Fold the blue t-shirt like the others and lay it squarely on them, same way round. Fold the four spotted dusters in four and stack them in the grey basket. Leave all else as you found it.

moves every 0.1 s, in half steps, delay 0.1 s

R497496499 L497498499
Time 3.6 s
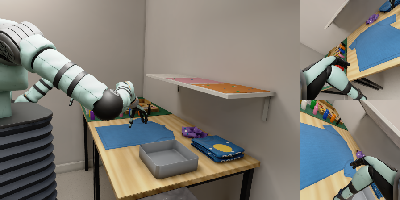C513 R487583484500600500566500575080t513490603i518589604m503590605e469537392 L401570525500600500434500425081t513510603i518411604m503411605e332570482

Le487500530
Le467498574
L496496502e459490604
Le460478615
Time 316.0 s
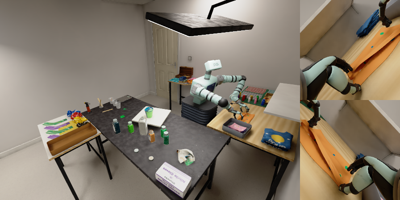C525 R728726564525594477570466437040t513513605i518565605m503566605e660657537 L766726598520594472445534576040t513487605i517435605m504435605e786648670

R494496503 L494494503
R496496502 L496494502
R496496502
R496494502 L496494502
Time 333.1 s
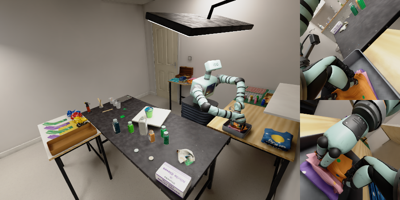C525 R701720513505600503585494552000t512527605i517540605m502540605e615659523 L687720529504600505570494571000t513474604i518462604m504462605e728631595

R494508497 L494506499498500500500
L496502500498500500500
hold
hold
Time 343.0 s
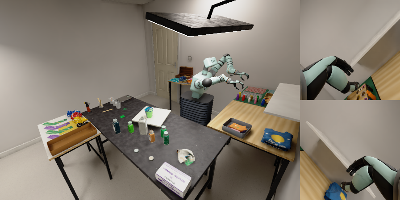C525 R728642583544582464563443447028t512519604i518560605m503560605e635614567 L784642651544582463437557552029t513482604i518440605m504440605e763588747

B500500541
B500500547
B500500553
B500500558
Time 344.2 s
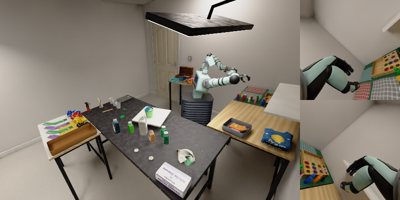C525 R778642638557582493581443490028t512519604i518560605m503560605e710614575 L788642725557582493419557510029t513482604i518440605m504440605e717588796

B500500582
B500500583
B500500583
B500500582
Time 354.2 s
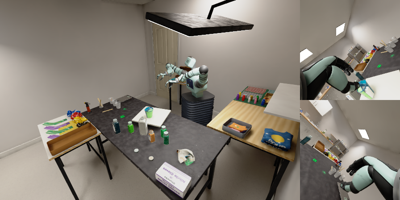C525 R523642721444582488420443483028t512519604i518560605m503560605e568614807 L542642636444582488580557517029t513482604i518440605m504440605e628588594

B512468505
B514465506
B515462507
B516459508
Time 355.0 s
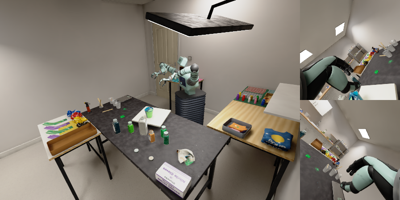C525 R500642748445582486421443479028t512519604i518560605m503560605e542614835 L523642664444582486579557521029t513482604i518440605m504440605e611588625

B521446510
B522444510
B523442510
B524440511
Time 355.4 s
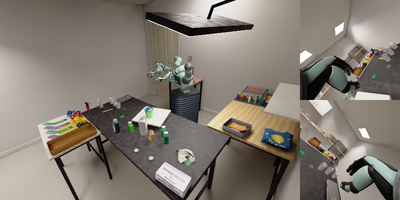C525 R486642763445582484421443477028t512519604i518560605m503560605e524614853 L511642679445582484579557523029t513482604i518440605m504440605e599588645

B525438511
B525437511
B525436512
B526434512
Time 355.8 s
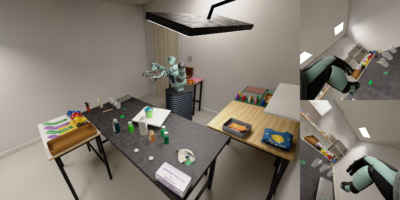C525 R467642782446582482422443474028t512519604i518560605m503560605e502614873 L495642699445582482578557526029t513482604i518440605m504440605e585588668

B527433512
B527432512
B527432512
B527431513
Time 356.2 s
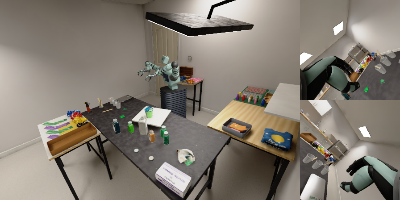C525 R444642804447582480423443471028t512519604i518560605m503560605e477614894 L475642722446582480577557529029t513482604i518440605m504440605e568588692

B527431513
B527431512
B528430512
B528430513
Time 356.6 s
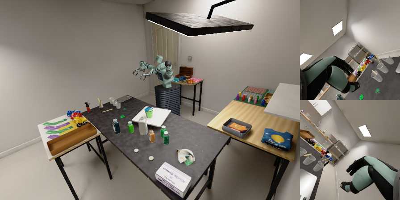C525 R425642821447582478424443469028t512519604i518560605m503560605e451614915 L459642740447582478575557532029t513482604i518440605m504440605e550588717

B527431513
B527432512
B527433512
B527433512
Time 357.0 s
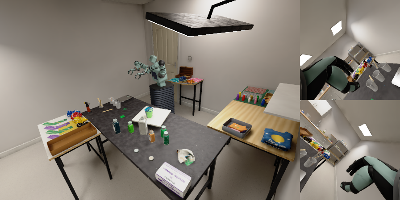C525 R402642840448582476425443466028t512519604i518560605m503560605e425614934 L439642760448582476574557535029t513482604i518440605m504440605e531588740

B526435512
B525436512
B524437511
B524439511
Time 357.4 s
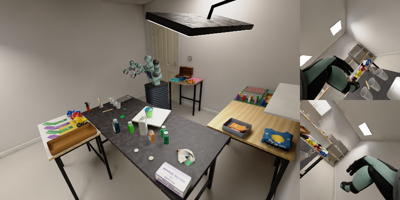C525 R379642856449582474427443463028t512519604i518560605m503560605e400614951 L420642778449582474573557537029t513482604i518440605m504440605e513588761

B524441511
B523443510
B522445510
B521447510
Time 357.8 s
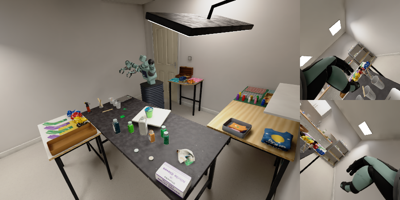C525 R359642870450582472428443461028t512519604i518560605m503560605e376614966 L402642794450582473572557540029t513482604i518440605m504440605e496588779

B520449509
B518452508
B517454508
B517457508
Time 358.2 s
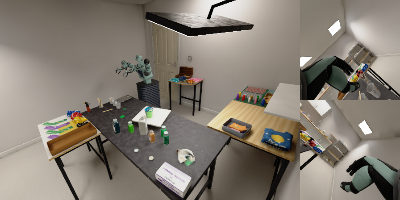C525 R341642882451582471429443459028t512519604i518560605m503560605e357614978 L386642806451582471571557542029t513482604i518440605m504440605e481588794

B516460508
B514463507
B513466506
B512470505
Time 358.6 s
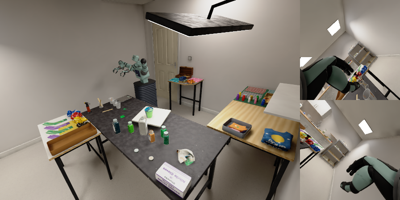C525 R327642890452582470430443457028t512519604i518560605m503560605e341614986 L373642816451582470570557543029t513482604i518440605m504440605e469588805

B511473505
B509476505
B508479504
B507483503
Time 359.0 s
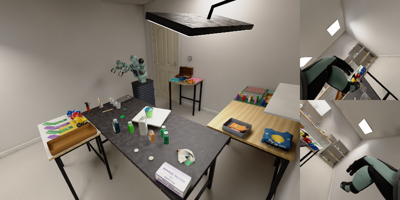C525 R317642896452582469431443456028t512519604i518560605m503560605e331614991 L365642822452582469569557544029t513482604i518440605m504440605e461588813

B506486502
B504490502
B502493501
hold
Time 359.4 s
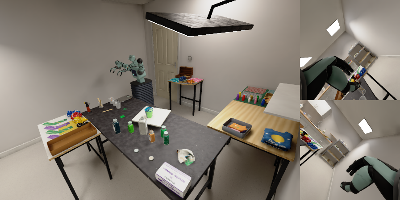C525 R313642899452582469431443456028t512519604i518560605m503560605e326614994 L361642825452582469569557545029t513482604i518440605m504440605e458588816

B503497501
B509493503
B516487505
B524481508
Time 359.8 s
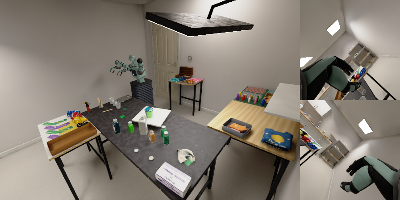C525 R311641898452582469432442455028t512519604i518560605m503560605e321614993 L360642825451582469568558545029t513482604i518440605m504440605e454588817

B531475510
B537470511
B543466513
B547463515
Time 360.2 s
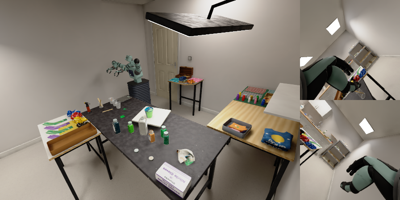C525 R289642895453582467433443453028t512519604i518560605m503560605e298614991 L340642824453582467567557548029t513482604i518440605m504440605e437588819

B549460516
B551459516
B553459516
B552459516
